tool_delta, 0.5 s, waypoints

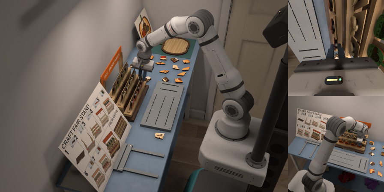R -18 1120 1455, -8 100 3, -96 -8 27, 12. Camera 2010, 0 65 76, 100 1 0

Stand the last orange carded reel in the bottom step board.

R500500501500500501514
